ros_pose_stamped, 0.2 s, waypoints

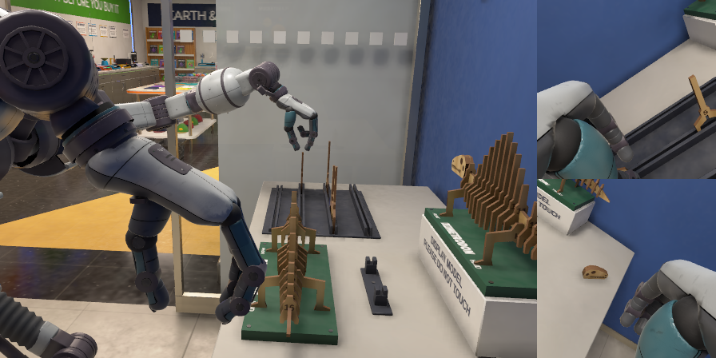R 652 -519 249, 0 -1 -100, 100 0 0, 50, tips 22 23 153, 30 93 155, 6 94 154. L 766 508 197, 6 -2 -100, -100 4 -6, 3, tips 21 -41 153, 24 -75 155, 8 -54 93. Base. Camera 754 -917 489, -6 96 -28, 100 7 1
right_pose: {position: {x: 0.6518, y: -0.5189, z: 0.2487}, orientation: {x: 0.706, y: 0.708, z: -0.003, w: 0.004}}
right_gripper: {position: 0.0502}
right_thumb: {thumb_x: 0.0215, thumb_y: 0.0229, thumb_z: 0.1529}
right_index: {index_x: 0.0297, index_y: 0.0934, index_z: 0.1547}
right_middle: {middle_x: 0.0060, middle_y: 0.0936, middle_z: 0.1540}
left_pose: {position: {x: 0.7663, y: 0.5079, z: 0.1966}, orientation: {x: -0.692, y: 0.721, z: -0.029, w: 0.014}}
left_gripper: {position: 0.0034}
left_thumb: {thumb_x: 0.0212, thumb_y: -0.0409, thumb_z: 0.1527}
left_index: {index_x: 0.0240, index_y: -0.0752, index_z: 0.1549}
left_middle: {middle_x: 0.0084, middle_y: -0.0542, middle_z: 0.0929}
base: {forward: 0.0000, left: 0.0000, turn_left: 0.000}

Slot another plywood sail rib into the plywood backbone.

right_pose: {position: {x: 0.6517, y: -0.5188, z: 0.2487}, orientation: {x: 0.707, y: 0.707, z: 0.000, w: 0.000}}
right_thumb: {thumb_x: 0.0216, thumb_y: 0.0219, thumb_z: 0.1535}
right_index: {index_x: 0.0297, index_y: 0.0935, index_z: 0.1549}
right_middle: {middle_x: 0.0059, middle_y: 0.0932, middle_z: 0.1545}
left_pose: {position: {x: 0.7706, y: 0.6040, z: 0.1801}, orientation: {x: -0.771, y: 0.636, z: -0.020, w: 0.021}}
left_gripper: {position: 0.0029}
left_thumb: {thumb_x: 0.0219, thumb_y: -0.0416, thumb_z: 0.1528}
left_index: {index_x: 0.0240, index_y: -0.0745, index_z: 0.1548}
left_middle: {middle_x: 0.0083, middle_y: -0.0543, middle_z: 0.0931}
base: {forward: 0.0001, left: -0.0001, turn_left: 0.000}
